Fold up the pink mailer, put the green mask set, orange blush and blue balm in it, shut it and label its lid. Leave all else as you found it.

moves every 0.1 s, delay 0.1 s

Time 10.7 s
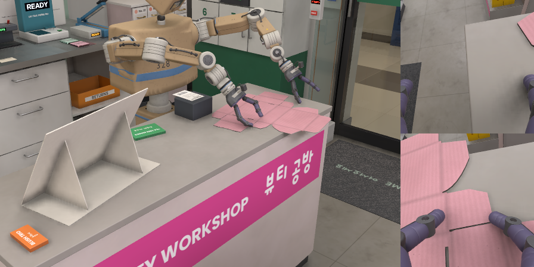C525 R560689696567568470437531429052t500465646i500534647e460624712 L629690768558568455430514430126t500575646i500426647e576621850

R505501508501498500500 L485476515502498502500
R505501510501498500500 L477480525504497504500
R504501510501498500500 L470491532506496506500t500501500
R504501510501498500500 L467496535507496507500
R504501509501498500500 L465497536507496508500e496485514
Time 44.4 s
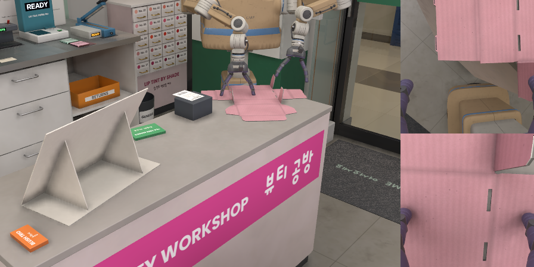C525 R549692778501598482400500494126t500425646i500574647e513603828 L616683809486593465401484495126t500580644i500426647e674596847

L473500500500500489500t500498501
L473501500501500488500t500498501e441491479
L477504500501500489500t500498501e448495485
L481506500500500491500t500498501e457499490
Rt500505502 L487508500500500495500
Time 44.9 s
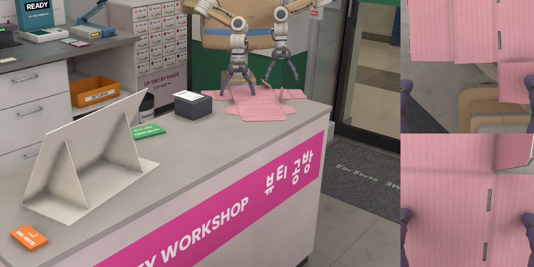C525 R549692778501598482400500494126t500425646i500574647e513603828 L603685808505594466400503495126t500576645i500426647e647592836

L492508500500500498500
L500500501t500499500
L509484502
L517469502e516471512
L523459502e523464518
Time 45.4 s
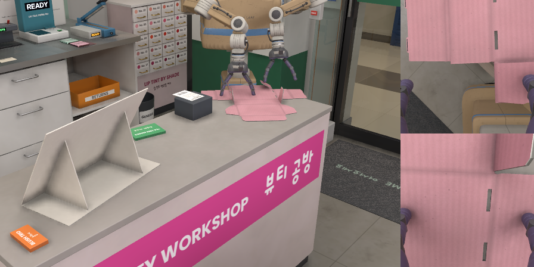C525 R549692778501598482400500494126t500425646i500574647e513603828 L603683808508594466400506495126t500574646i500426647e642591835

L517467511499500501500e521473516
L501491526497500503500t500501500e506490506
L490512533495500504500
L487523531495500504500
L490529521496500502500
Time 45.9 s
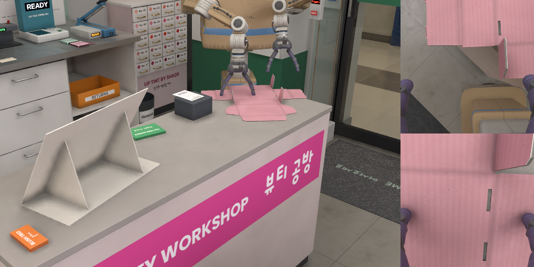C525 R549692778501598482400500495126t500425646i500574647e513603828 L606677819503592461400501495126t500575646i500426647e647581840

L494534510496500501500
L497537502497500500500
L498537500497500500500
L498528500
L499512501
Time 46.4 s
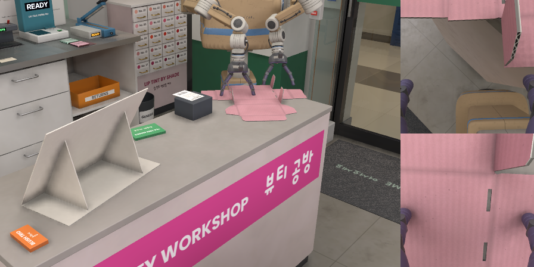C525 R549692778501598482400500494126t500425646i500574647e513603828 L603696822502589455400500495126t500575646i500426647e636597833

L500502501
L500499501
hold
L499499498499500500500t500488500i500512499
L498499491498500500500
L498496490t500489500i500510499
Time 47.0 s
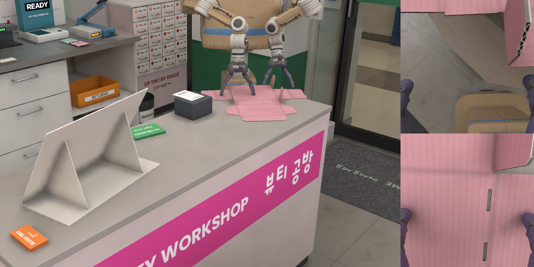C525 R549692778501598482400500495126t500425646i500574647e513603828 L603698821502589454400500495126t500573646i500429647e635600832

L497491494499500500500t500492499i500510499
L497487497t500493500i500512500
L497483497498500500500t500494500i500512500
Ri500500501 L497480494497500500500t500494500i500513500e497482504
L496479491497500500500t500493500i500512500e501482504
